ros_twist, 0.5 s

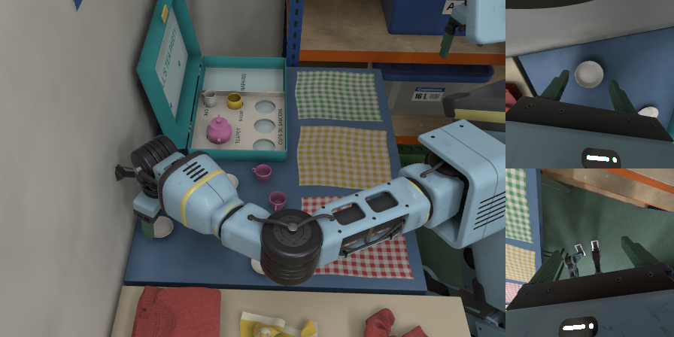R 478 -140 166, 0 0 -100, 0 -100 0, 110. L 382 737 45, 10 7 -99, 64 -77 1, 74. Base. Camera -297 833 948, 60 -28 -75, -43 -90 0

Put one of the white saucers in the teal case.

right_twist: {linear: {x: 0.000, y: 0.000, z: 0.000}, angular: {x: 0.00, y: 0.00, z: 0.00}}
right_gripper: {position: 0.110}
left_twist: {linear: {x: 0.005, y: 0.004, z: -0.050}, angular: {x: 0.00, y: 0.00, z: 0.00}}
left_gripper: {position: 0.074}
cmd_vel: {linear: {x: 0.000, y: 0.000}, angular: {z: 0.000}}
